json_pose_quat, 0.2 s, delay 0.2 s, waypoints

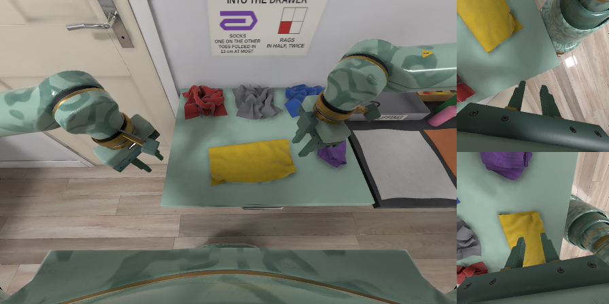R 405 -188 888, -4 11 -99, -98 -21 1, 32. L 366 193 875, 3 -12 -99, -78 62 -10, 30. Base. Head 0 60. Camera 168 0 1271, 50 0 -87, 0 -100 0
{"right": {"position": [0.405, -0.188, 0.888], "rotation": [0.030, -0.776, 0.629, 0.048], "gripper": 0.032}, "left": {"position": [0.366, 0.193, 0.875], "rotation": [0.011, 0.429, -0.901, 0.062], "gripper": 0.030}, "base": [0.000, 0.000, 0.000], "head": [-0.001, 1.052]}

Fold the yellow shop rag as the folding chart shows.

{"right": {"position": [0.417, -0.171, 0.874], "rotation": [0.011, -0.687, 0.725, 0.055]}, "left": {"position": [0.367, 0.147, 0.862], "rotation": [-0.010, 0.365, -0.929, 0.058], "gripper": 0.033}, "head": [-0.001, 1.067]}
